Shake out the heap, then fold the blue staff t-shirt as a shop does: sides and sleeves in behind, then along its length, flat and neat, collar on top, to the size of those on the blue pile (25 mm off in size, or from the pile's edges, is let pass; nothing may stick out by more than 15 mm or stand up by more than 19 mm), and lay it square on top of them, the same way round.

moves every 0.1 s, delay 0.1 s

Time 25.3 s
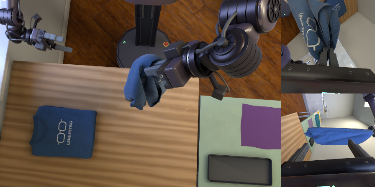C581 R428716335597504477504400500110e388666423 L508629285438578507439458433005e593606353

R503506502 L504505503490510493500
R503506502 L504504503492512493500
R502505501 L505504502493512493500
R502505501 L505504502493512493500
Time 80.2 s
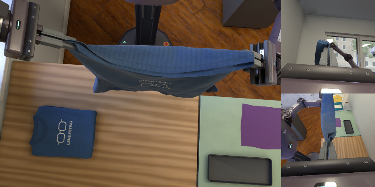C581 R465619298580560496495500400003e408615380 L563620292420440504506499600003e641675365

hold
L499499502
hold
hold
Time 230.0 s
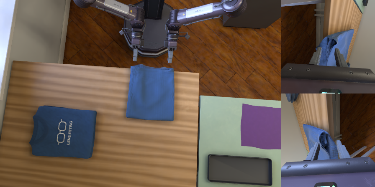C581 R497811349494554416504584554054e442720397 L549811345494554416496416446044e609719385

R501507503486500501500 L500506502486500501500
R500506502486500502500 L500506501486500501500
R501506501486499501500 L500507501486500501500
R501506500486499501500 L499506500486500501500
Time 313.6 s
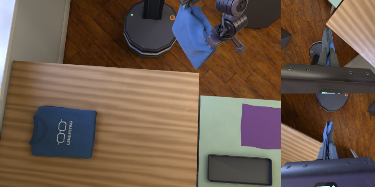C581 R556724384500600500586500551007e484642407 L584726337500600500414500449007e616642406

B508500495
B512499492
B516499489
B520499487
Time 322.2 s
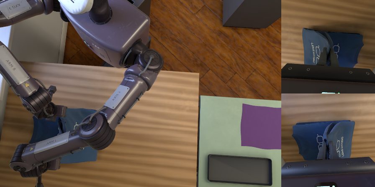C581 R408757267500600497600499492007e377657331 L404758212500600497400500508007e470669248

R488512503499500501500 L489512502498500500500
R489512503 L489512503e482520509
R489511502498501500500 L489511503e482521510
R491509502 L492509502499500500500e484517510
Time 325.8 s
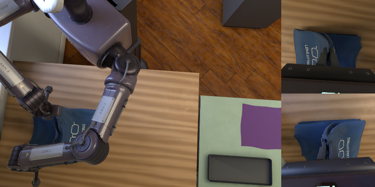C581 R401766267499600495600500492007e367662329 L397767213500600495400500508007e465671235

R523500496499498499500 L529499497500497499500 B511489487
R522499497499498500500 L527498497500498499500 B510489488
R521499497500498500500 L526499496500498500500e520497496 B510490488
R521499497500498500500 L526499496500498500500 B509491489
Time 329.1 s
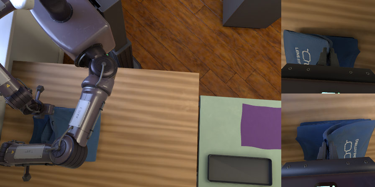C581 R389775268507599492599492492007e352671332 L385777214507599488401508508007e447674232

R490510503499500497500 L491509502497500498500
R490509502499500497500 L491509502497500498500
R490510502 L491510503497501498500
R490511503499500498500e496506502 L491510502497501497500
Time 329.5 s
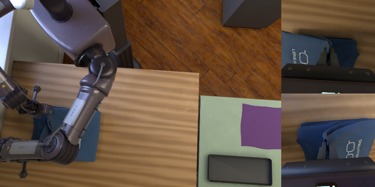C581 R385780269511599491599488492007e348674334 L380782214510598484401511508007e439677234

R491510502499500497500 L491510502497500497500
R491510502499500497500 L491510502497500498500
R491510503499501497500 L491510502497501498500
R491510503499501498500 L491510502498501498500
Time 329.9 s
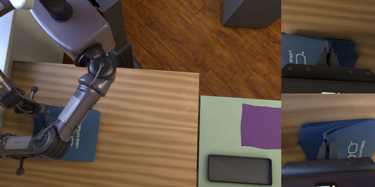C581 R380785269515598490598484492007e346677336 L376787214514597480401515508007e431681238

R491511502499500498500 L492510502498501498500
R491511502499500497500 L492510502498501498500
R491511502499500497500 L492511503498500497500e481521514
R492511502499500497500 L492510503498500497500
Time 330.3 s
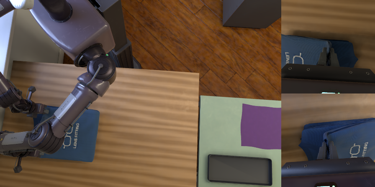C581 R377790269518598489598481492007e343681338 L373791214516596478402519508007e424686242

R493508502 L494508502
R496505502499501499500 L496505501499501499500
R499503502 L499503502
hold
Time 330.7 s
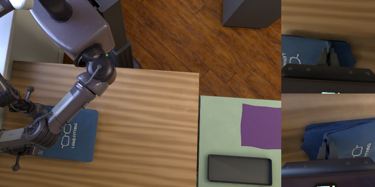C581 R374794269521597488597478492007e341684339 L369795215520595476403522508007e419692246

R500499501 L501498501
hold
hold
hold
L500499501
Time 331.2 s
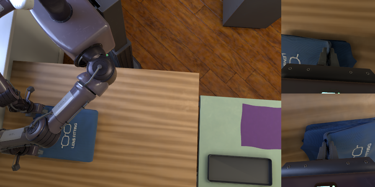C581 R373794270521597488597478492007e341685339 L369796215519595476403522508007e419692247

L499499501500500499500
L500498501
R499499502
hold
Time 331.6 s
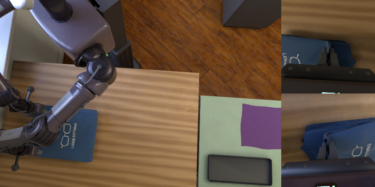C581 R373794270521597488597478492007e341685339 L369796215520595476403523508007e418692248

hold
R501499501
hold
Re502500498 Le499505501
R500498501
Re499506502 Le499507501
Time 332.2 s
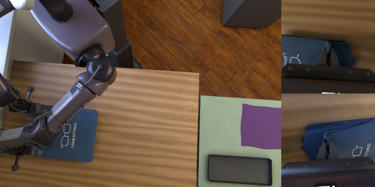C581 R373794270521597487597478492007e341684339 L369795215520595476403523508007e418693247

R500498501500500499500e498509503 Le501508500
Re499510503 Le501510499
Re500508503 L501497501e501509500
Re500509503 Le500510500
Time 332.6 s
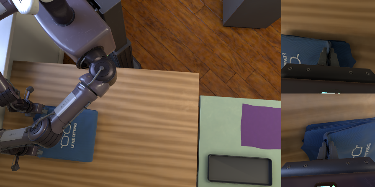C581 R373794269522597488597477492007e340687341 L369795215520595476403523508007e419695246

Re500509503 Le500510501
Re500510503 Le500510501
Re500510503 L501500502500500500500e500511502
Re501509503 Le499510502
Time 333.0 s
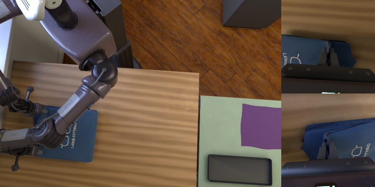C581 R373794270522597488597477492007e340690343 L369795215520595476403523508007e421698245

Re501508502 Le498510503
R501500502e501507501 Le498509503
Re501506500
L501500501
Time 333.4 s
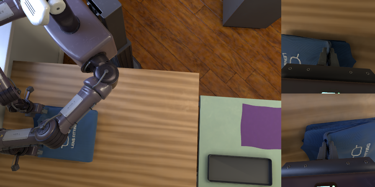C581 R373794270522597488597477492007e340693345 L369795215520595476403522508007e422701245

hold
hold
hold
hold
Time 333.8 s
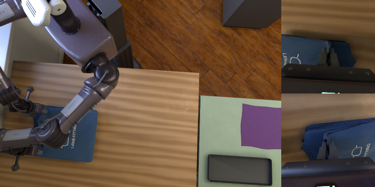C581 R373794270522597488597477492007e340693345 L369795215520595476403522508007e422701245

hold
R500500501
R499502501 L500501501499500499500
R498503501499500499500 L499502501499500498500
R498503501499500498500 L498503502499500498500
R497503501499500498500 L498503502498501498500
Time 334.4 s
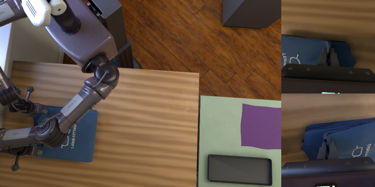C581 R373795269522597487597477492007e340694345 L369796214521595475403524508007e421702246

R497504501499500498500 L499503501498501498500
R497504501499500498500 L499503501498500498500
R497503500499500498500 L498504501499500498500
R497503500499500498500 L498503501499500498500
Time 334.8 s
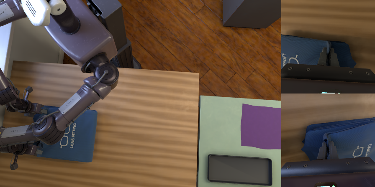C581 R372797269525596486596474493007e338696346 L368798214524593473404527508007e417705249

R497503501499500498500 L498503501498501498500
R496503501499501498500 L498503501498501498500
R496503501499501498500 L497503501499500498500
R497503501499500498500 L497504500499500498500
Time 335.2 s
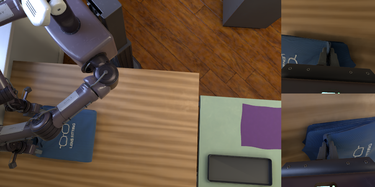C581 R370798269529595485595470493007e337698347 L366800214527592471405530507007e413708252

R497503500499500498500 L497504501499501498500
R497503500499501498500 L497503501499501499500
R497503500500501498500 L497504501
R498502500500500499500 L498503500500501500500
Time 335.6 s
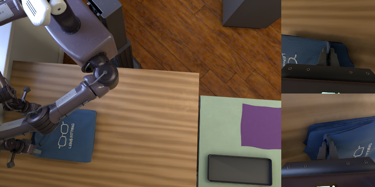C581 R369800269531594484594467493007e336700349 L365800214530590470406534507008e409712258

hold
R500500501
L501502501500500501500
hold
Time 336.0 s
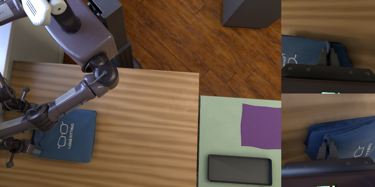C581 R368800269533593483594466493007e335701349 L364801214531590470407535507008e408713259

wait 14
R499500500500500501540 L499502501500500501540
R497499500500500501540 L498502501500500502540
R496499501500500502540 L497501501501501503540
R495499501500501503540 L495500501501501504540
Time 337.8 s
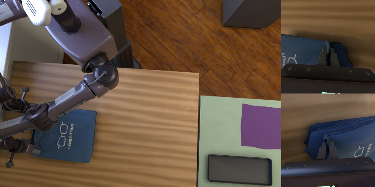C581 R368800269532593483594466493007e336700349 L364801214531590469406535507008e407714260

R495499501501501503540 L495500502500500504540
R494498502501500503540 L496499501500500504537
R495498502500500503540 L497497501501500504500
R496498501500500503540 L497497502500500503500
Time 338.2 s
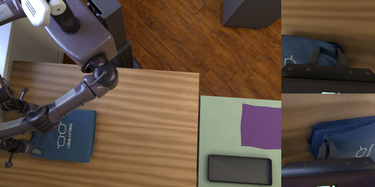C581 R365800269529594484595470492007e336699349 L361801214527591470405530507043e409712258

R496498501500500503530 L497497502500500503500
R496498501500500503500 L497498502500500503500
R497498501 L498498501500500502500
R498498501500500501500 L499499502500500502500
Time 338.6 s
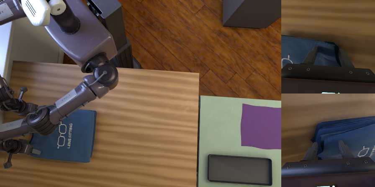C581 R362799269524596484596475492058e336698348 L358800214522593470404525507058e410711256

hold
R500499501500500501500
hold
hold
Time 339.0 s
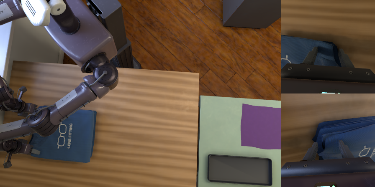C581 R362799269523596484597476492058e337697348 L358800215520593470403524507058e410710256

hold
hold
hold
R502500501 L503499501
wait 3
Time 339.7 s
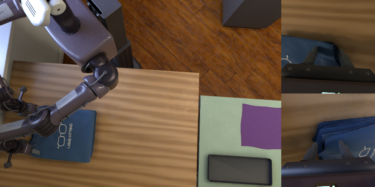C581 R362799269522596484597476492058e337697348 L358800214520593470403524507058e411710255

R500499501
R500495501 L502496502
R500490501e502492498 L502490502e497495504
R501484501e502486497 L503484501e497489504
R502480501e501483498 L503479502e497486503
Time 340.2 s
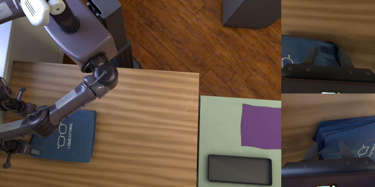C581 R362797269522596484597476492058e337695348 L358798214521593470403524507058e411708255

R501477501e501482499 L503477502e497484503
R500480501e501483498 L502480501e496486504
R500481501e501483498 L502481501e496487504
R501482501e501484498 L502481502e496487504
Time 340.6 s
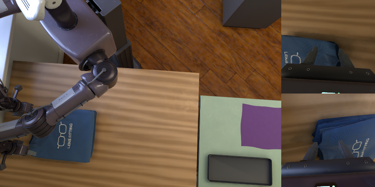C581 R362787269522596484597476492058e337686349 L358788214520593470403524507058e411699255

R501482501e500485498 L502482502e496488504
R501479501e500483498 L502480502e496486504
R501478501e501480498 L502478501e496483504
R501479502e501481498 L502478501e496484504
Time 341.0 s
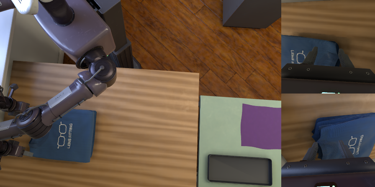C581 R362778269522596484597476492058e337678349 L358779214521593470403524507058e411691255

R501479501e501482498 L502479502e496485504
R500481501e501483497 L503481502e496486504
R500481501e501482497 L502480501e496485504
R501479501e501481497 L502479501e496484504
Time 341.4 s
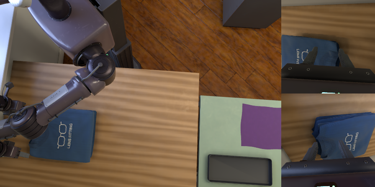C581 R362770269522596484597476492058e337669349 L358771215520593470403524507058e411682255

R501478501e501480498 L502478502e496483504
R501478501e501481498 L503477502e497483504
R501480501e501483498 L503479501e496485504
R501482501e501484497 L502483501e496488505
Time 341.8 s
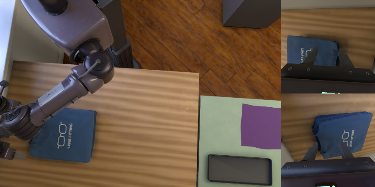C581 R362760269522596484597476492058e337659349 L358761214520593470403524507058e411672255

R501487501e501486496 L502488502e495492505
R501494501 L502493502e496496504
hold
hold
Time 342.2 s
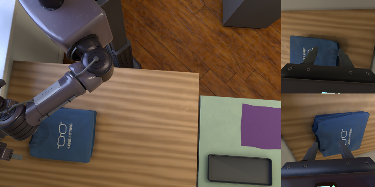C581 R362755269522596484597476492058e337653348 L358757215520593470403523507058e411666255

hold
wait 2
R501500501 L503501501
R500506501e501508498 L503506501e496513505
R500513501e501516498 L502513502e496520504
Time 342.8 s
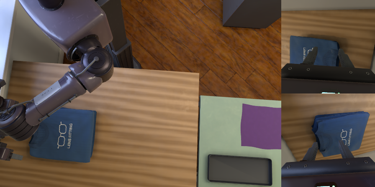C581 R362755269522596484597476492058e337653348 L358757214520593470403523507058e411666255

R501519501e501522498 L502519502e496525504
R501523501e501525497 L502523501e496528505
R501526501e501526497 L502525501e496530505
R501524501e501525497 L502523501e496529504
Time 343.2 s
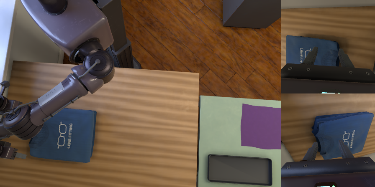C581 R362764269522596484597476492058e337662348 L358766215521593470403524507058e411675255

R501520501e501523498 L503520502e497526504
R501520502e501523498 L503520502e497525504
R501520502e500524498 L503521501e497526504
R500517501e501521498 L502517501e496524505
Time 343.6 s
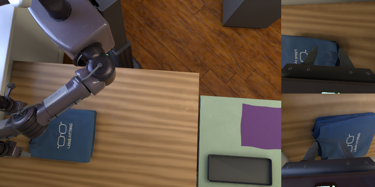C581 R362775269522596484597476492058e337672348 L358776215520593470403524507058e411685255

R500518501e501521498 L502518501e496524505
R501519501e501521498 L502518502e497524504
R501518501e501521498 L502518502e497524504
R501516501e501520498 L502515501e497523504
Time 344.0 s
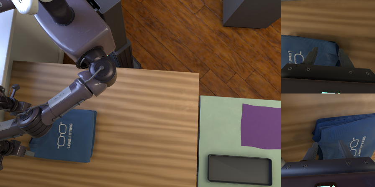C581 R362783269522596484597476492058e337681348 L358784214521593470403524507058e410694255

R501511501e501516499 L503511501e498519503
R500504501 L503505501
R501500501
hold
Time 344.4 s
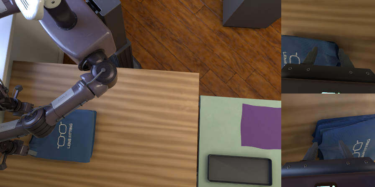C581 R362789269522596484597476492058e337687348 L358790214521593470403524507058e411700255

hold
hold
R500500501500500500460 L502500502500500500460
R502500501500500500460 L503500503501500500460
